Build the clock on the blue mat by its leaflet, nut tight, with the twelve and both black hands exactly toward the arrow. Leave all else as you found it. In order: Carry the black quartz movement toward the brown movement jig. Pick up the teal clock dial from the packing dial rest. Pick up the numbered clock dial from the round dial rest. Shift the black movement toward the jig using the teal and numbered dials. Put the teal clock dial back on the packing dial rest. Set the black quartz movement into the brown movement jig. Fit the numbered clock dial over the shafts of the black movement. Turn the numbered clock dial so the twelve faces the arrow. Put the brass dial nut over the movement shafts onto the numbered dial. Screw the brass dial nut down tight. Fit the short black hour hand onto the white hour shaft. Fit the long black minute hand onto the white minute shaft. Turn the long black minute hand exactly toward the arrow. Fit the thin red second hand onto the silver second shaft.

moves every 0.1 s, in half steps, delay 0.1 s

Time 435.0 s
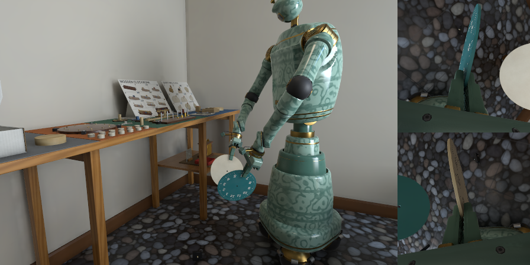C509 R548609615470589465490534594003e595517685 L557609546463589528489466593003e600503491

R500540500e495542505 L500540500500500500500e498544493
R500536500e494540507 L500536500e496542491
R502538500e494542507 L500538500e498544491
R502538500e494542507 L500538500e498544491
R500540500e495542505 L502540500e498546493
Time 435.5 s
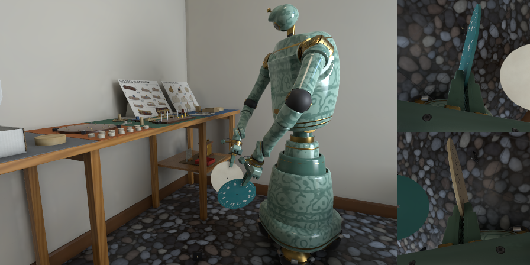C509 R548620615470589464490534593003e593528686 L556620547463589528489466593003e599515490

R500540500e495542505 L502540500e498544493
R502540500e495542505 L502540500e498544491
R502538500e494542507 L500538500e498544491
R500540500e495542505 L500540500e498546491
R500540500e495544505 L500540500e498546493
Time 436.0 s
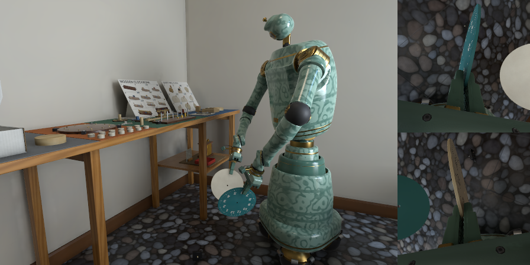C509 R548630615470589465490534593003e591540687 L557630546463589528489466593003e598527488

R500538500e494542507 L502540500e496544491
R500540500498500500500e493544504 L502540500e498546493
R500542500e495544505 L500540500e498546491
R500538500500500500500e495544505 L500538500e498546491
R500540500e495544505 L500540500e498546493
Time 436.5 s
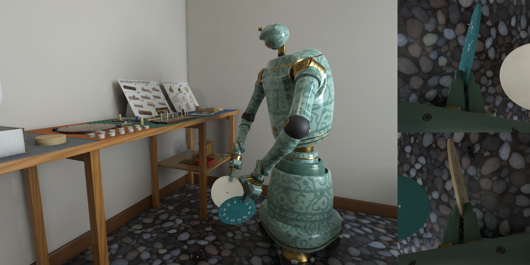C509 R549641615471589464490534593003e590551689 L557641546463589528489466593003e597539486

R500540500e495542505 L502540500e498546493
R500540502e495542505 L502540500e498546493
R500536502e494542507 L500538500e498544491
R502538500e495542505 L500538500e498546491
R500540500e495542505 L500538500e498546491
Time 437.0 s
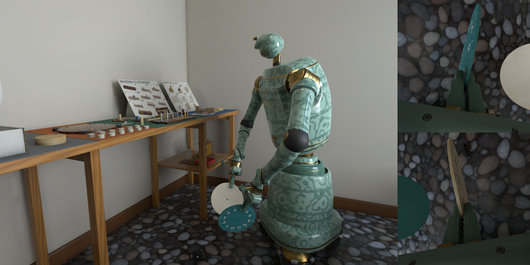C509 R549654615471589464490534593003e588563690 L557654546463589528489466593003e596552484

R500542500e493544502 L500540500e500548494
R500540500e495544505 L500540500e500546494
R500538500e495542505 L500540500e498546493
R500540500e495542503 L500540500e500546494
R500538500e495542505 L500538500e500546494
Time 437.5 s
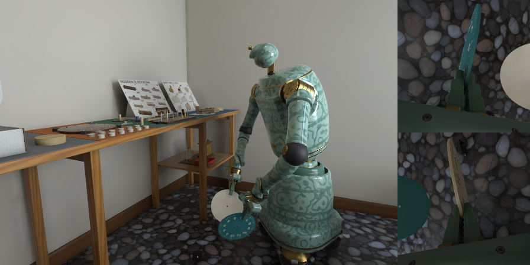C509 R548665615471589464490534593003e586575691 L557665546463589528489466593003e596564482

R500538500e495542505 L500538500e500546494
R500538500e495542505 L500538500e500546494
R498534500e495542505 L500536500e500544492
R498528500500500502500e494540509 L498530500e500542490
R498522500e494532507 L498522500e502534490
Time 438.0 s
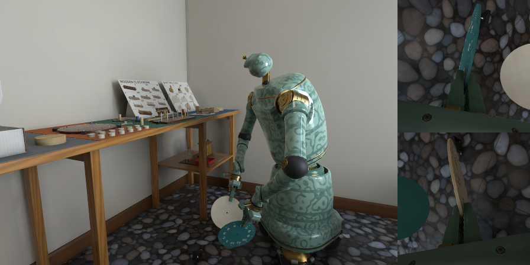C509 R548674615471589464489534593003e585586692 L556674546463589528489466593003e595576480

R498516500e495520503 L498514500e503522497
R498508500e496508501 L500506502e504512501
R500502500500500502500e498502500 L500502500500500502500
hold
R502500500
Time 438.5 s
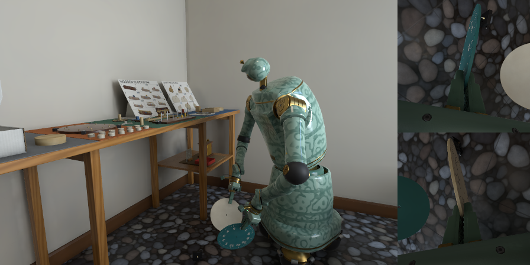C509 R548676615469588464489534593003e584589693 L556676546462588528489466593003e596579479

hold
hold
hold
B504500500
B508500500
B513500500
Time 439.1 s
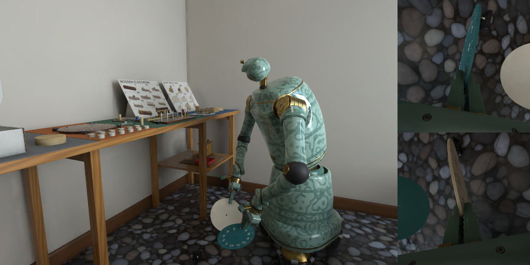C509 R546676615470588464489534593003e582589692 L554676546462588528489466593003e595579479

B517500500
B520500500
B522500500
B523500500
B522500500
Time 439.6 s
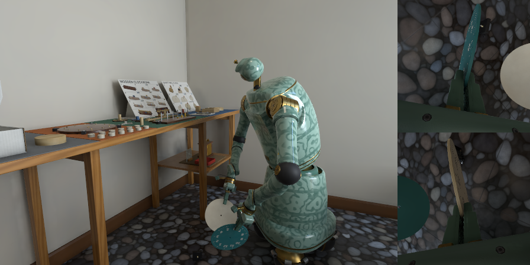C509 R537676614470588464489534593003e572589691 L545676545462588528489466593003e584580478

B521500500
B519500500
B517500500
B513500500
B508500500
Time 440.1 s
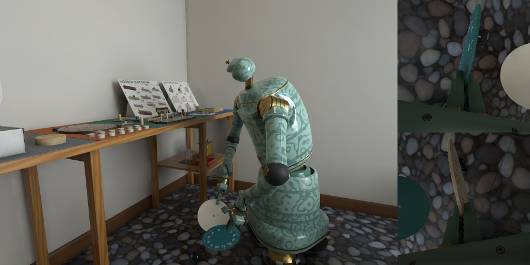C509 R526676613470588464489534593003e562589690 L535676544462588528489466593003e574580477

L500498500
hold
hold
R483506496500498500500 L484506513500498500500
R463516493500496500500 L469514525502496500500
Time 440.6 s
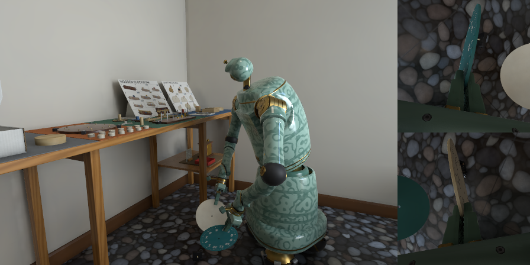C509 R525676612470588464489534593003e560589689 L533676544462588528489466593003e573580478

R449524489498494500500 L453518538502496500500
R442528485498494500500 L446522542502494500500
R435528486498494500500 L441524545502494500500
R437530486498494500500 L444524544503494503500
R445534488500494500500 L449528541501494502500
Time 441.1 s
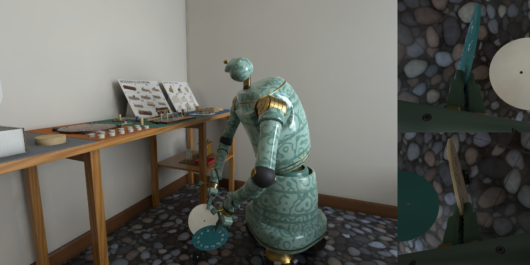C509 R509683609472588461484536592003e546590680 L519682555461588528484464592003e564587491

R453536488500494500500 L454532534502494500500
R466536489 L463534524502496500500
R477536492500496502500 L474536514
R487532495 L484534508500498502500
R491528496500500500500 L491530504
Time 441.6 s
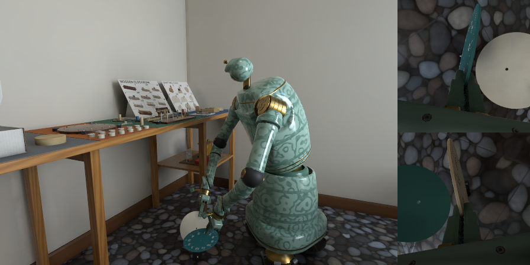C509 R499694607474588460480536591003e537591668 L509692562460587527481463591003e558592505

R497520497 L496522501
R499514498 L498512501
L498504500
hold
hold
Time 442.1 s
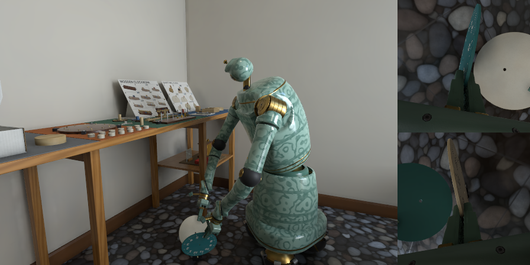C509 R498698606474588460480536591003e536591663 L508696562459587527481463591003e558593509

hold
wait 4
R496500499 L499504506502500500500
R495504497 L497508512
R498506493 L497508514
R503504488 L497506512
